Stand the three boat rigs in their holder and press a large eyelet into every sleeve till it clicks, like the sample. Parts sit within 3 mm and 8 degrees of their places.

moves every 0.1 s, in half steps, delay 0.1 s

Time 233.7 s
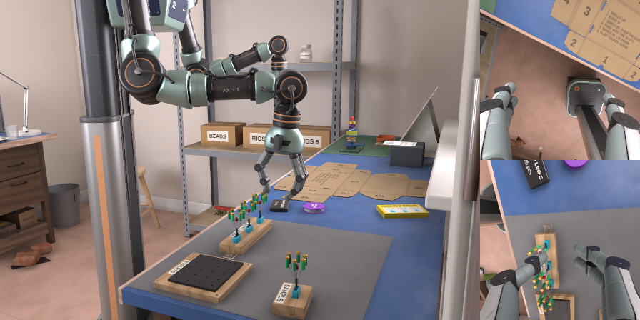C512 R524573488488599506588513455040t500471646i512529647m488529647e452509493 L540546653500600500493500400126t500575645i512426647m488426647e465510664

R497522499
R496520501t500498500
R494514499t500496501
R494494499t500496502
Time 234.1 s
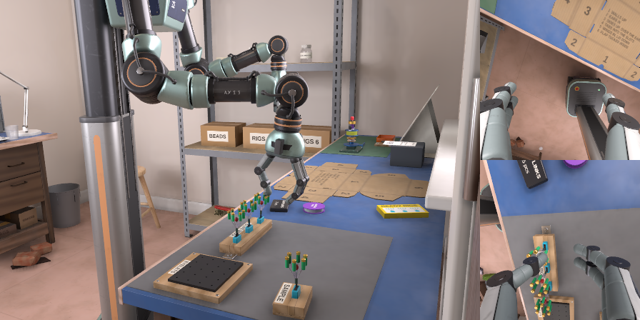C512 R525575488488599506588513455039t500472644i512529647m488529647e453509494 L540546653500600500493500400126t500575645i512426647m488426647e465509664

R493478500
R489478512t500496502
R483490521t500500501
R485506520t500501500
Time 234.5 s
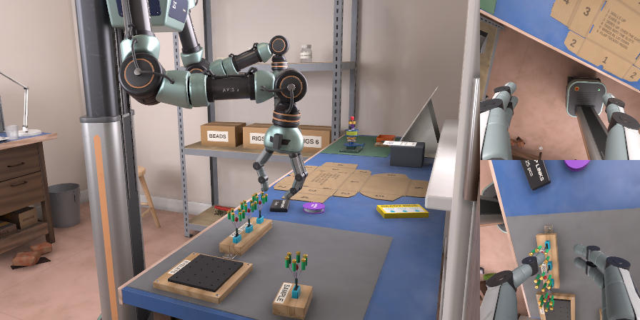C512 R523572490489599506588513455044t500468646i512529647m488529647e450509494 L540546653500600500493500400126t500575645i512426647m488426647e465510664

R494516509
R498524501
R499524498t500501500
R498520497t500501500
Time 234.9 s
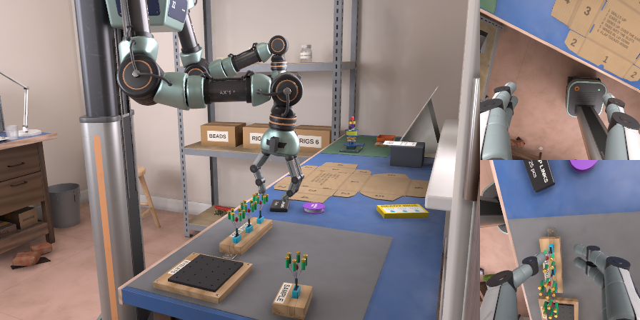C512 R522574492489599506588513455042t500470645i512529647m488529647e450510496 L540546653500600500493500400126t500575645i512426647m488426647e465509664

R495518496
hold
hold
R497496495t500500502
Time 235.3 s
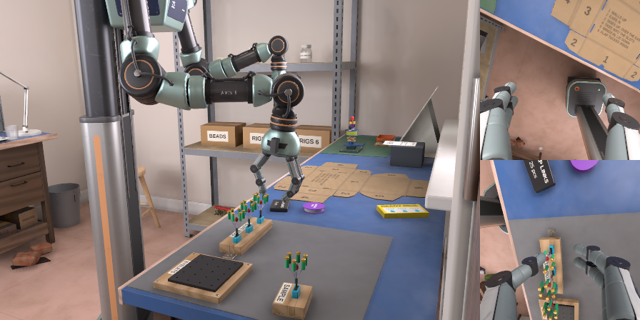C512 R522575492488599507588514455042t500470644i512529647m488529647e451510496 L540546653500600500493500400126t500575645i512426647m488426647e465509664

R495472496
R498446497
R497428499
R496422501
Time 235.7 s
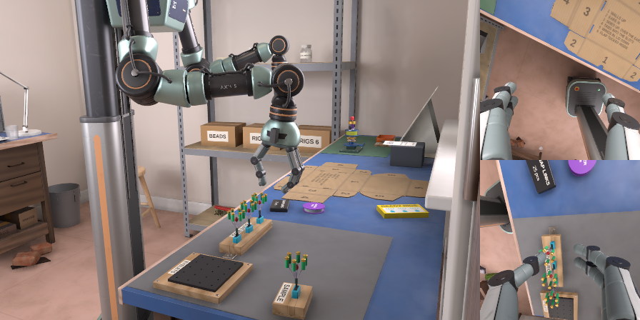C512 R522565491489599506588513455042t500470646i512529647m488529647e449509493 L540546653500600500493500400126t500575645i512426647m488426647e465510664

R496428501t500500499
R500454500
hold
R500498500
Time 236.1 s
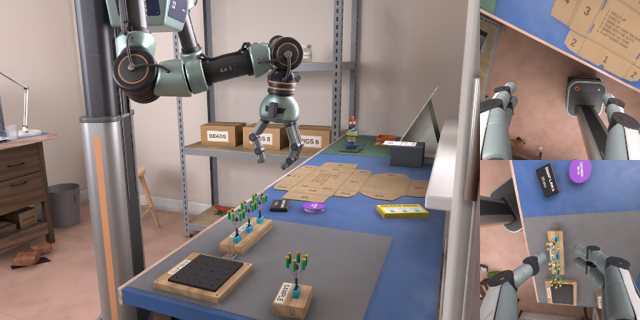C512 R522555491489599506588513455042t500470645i512529647m488529647e450507489 L540546653500600500493500400126t500575645i512426647m488426647e465509664

hold
hold
hold
hold
hold
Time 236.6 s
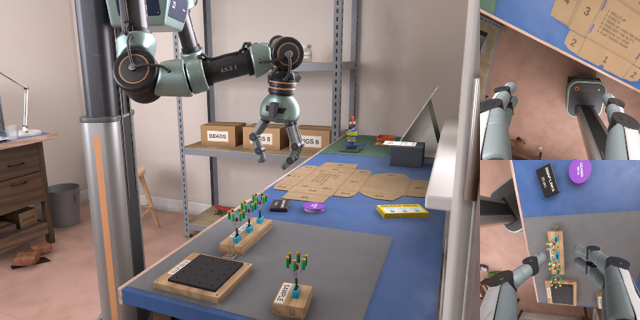C512 R522555491489599506588513455042t500470645i512529647m488529647e450507489 L540546653500600500493500400126t500575645i512426647m488426647e465509664

hold
hold
hold
hold
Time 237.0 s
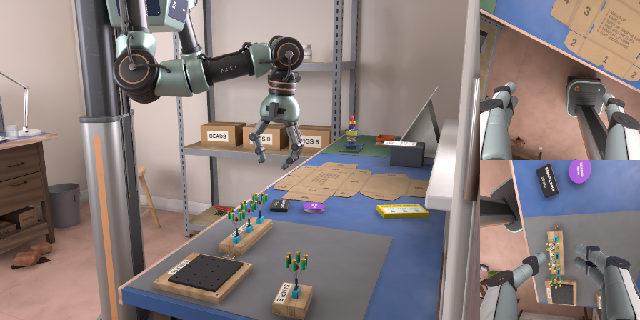C512 R522555491489599506588513455042t500470645i512529647m488529647e450507489 L540546653500600500493500400126t500575645i512426647m488426647e465509664

hold
hold
hold
hold
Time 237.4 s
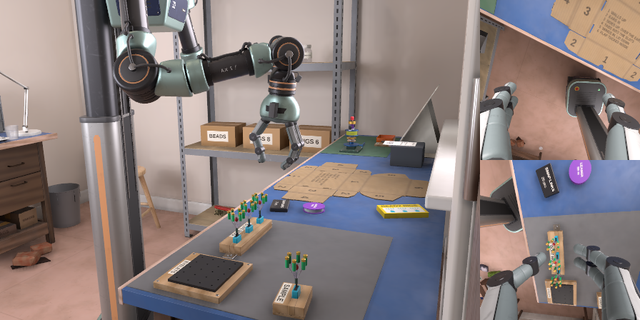C512 R522555491489599506588513455042t500470645i512529647m488529647e450507489 L540546653500600500493500400126t500575645i512426647m488426647e465509664

done
